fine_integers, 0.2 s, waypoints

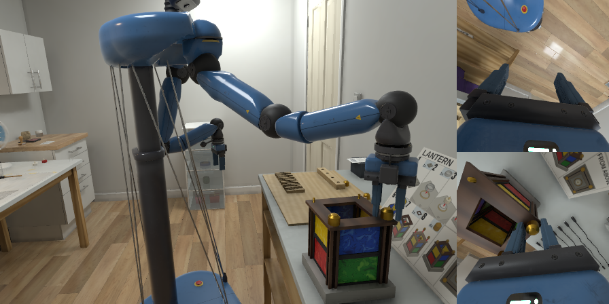R 290 -826 208, 0 0 -100, 59 -81 0, 33. L 271 244 41, 0 0 -100, 0 100 0, 94. Base. Camera -248 -1283 512, 34 91 -24, 93 -36 -5
28984,-82596,20811,29875,9689,-5,3302,27091,24399,4077,72,31405,-13,9400,0,0,0

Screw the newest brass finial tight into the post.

28949,-82507,20751,26860,16279,-2,3302,27097,24413,4067,72,31405,-14,9400,6,-2,2
